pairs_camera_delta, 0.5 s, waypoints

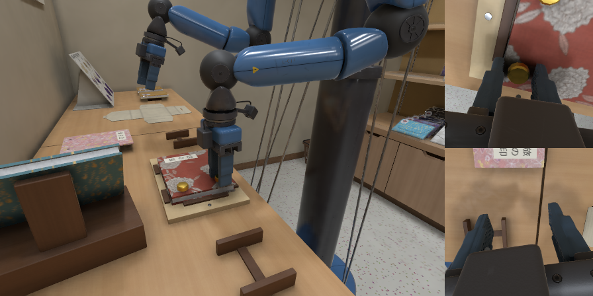R -250 -212 799, -29 91 28, -58 -40 71, 66. L -5 61 544, 0 92 40, -48 -35 80, 35. Base. Camera 323, 0 -92 -40

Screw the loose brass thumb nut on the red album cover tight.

R: position x=+0 y=+0 z=+0 | L: position x=+1 y=+0 z=+0 rotation rx=+0.0 ry=-61.8 rz=-27.2 | base forward=+0 left=+0 turn_left=+0.0
